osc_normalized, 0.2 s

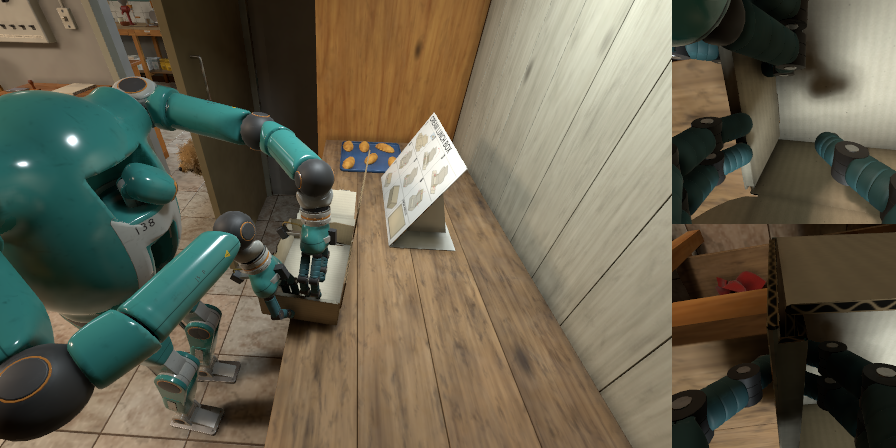R 479 -118 36, 36 3 -93, 3 100 4, 6, tips 0 -12 145, 12 12 146, -12 11 145. L 534 -85 89, 4 -27 -96, 16 95 -26, 42, tips 0 30 145, 12 -29 146, -12 -29 147. Base. Camera 614 -509 599, -8 78 -62, 99 11 2

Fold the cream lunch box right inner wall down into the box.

[0.000, 0.000, 0.000, 0.000, 0.000, 0.000, 1.00, 0.000, 0.073, -0.047, 0.000, -0.060, -0.032, 0.000, -0.060, -0.035, 0.002, 0.000, 0.060, 0.000, 0.000, 0.000, 0.17, 0.000, 0.018, 0.000, 0.000, -0.021, -0.001, 0.000, -0.037, 0.001, 0.000, 0.000, 0.000]
